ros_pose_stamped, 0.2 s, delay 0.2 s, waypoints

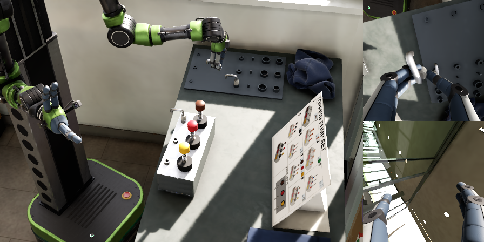R 491 -374 630, 68 -24 69, -65 24 72, 126, tips 0 -75 146, 12 74 147, -12 74 147. L 444 504 155, 0 1 -100, -8 100 1, 8, tips 0 13 145, 12 -13 147, -12 -13 146. Base. Camera 1275 -983 1551, -40 58 -71, 84 55 -3
right_pose: {position: {x: 0.4907, y: -0.3735, z: 0.6302}, orientation: {x: 0.319, y: 0.226, z: 0.528, w: 0.754}}
right_gripper: {position: 0.1261}
right_thumb: {thumb_x: 0.0000, thumb_y: -0.0749, thumb_z: 0.1456}
right_index: {index_x: 0.0115, index_y: 0.0737, index_z: 0.1467}
right_middle: {middle_x: -0.0115, middle_y: 0.0737, middle_z: 0.1467}
left_pose: {position: {x: 0.4441, y: 0.5037, z: 0.1551}, orientation: {x: -0.041, y: 0.999, z: 0.005, w: 0.001}}
left_gripper: {position: 0.0083}
left_thumb: {thumb_x: 0.0000, thumb_y: 0.0125, thumb_z: 0.1450}
left_index: {index_x: 0.0115, index_y: -0.0125, index_z: 0.1465}
left_middle: {middle_x: -0.0115, middle_y: -0.0133, middle_z: 0.1461}
base: {forward: 0.0000, left: 0.0000, turn_left: 0.000}

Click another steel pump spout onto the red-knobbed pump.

right_pose: {position: {x: 0.4909, y: -0.3730, z: 0.6304}, orientation: {x: 0.320, y: 0.227, z: 0.529, w: 0.753}}
right_thumb: {thumb_x: 0.0000, thumb_y: -0.0748, thumb_z: 0.1456}
right_index: {index_x: 0.0115, index_y: 0.0736, index_z: 0.1468}
right_middle: {middle_x: -0.0115, middle_y: 0.0736, middle_z: 0.1468}
left_pose: {position: {x: 0.4400, y: 0.3817, z: 0.1851}, orientation: {x: -0.031, y: 1.000, z: 0.001, w: 0.002}}
left_gripper: {position: 0.0000}
left_thumb: {thumb_x: 0.0000, thumb_y: 0.0000, thumb_z: 0.1394}
left_index: {index_x: 0.0115, index_y: -0.0032, index_z: 0.1431}
left_middle: {middle_x: -0.0115, middle_y: -0.0054, middle_z: 0.1432}
base: {forward: 0.0002, left: -0.0004, turn_left: 0.000}
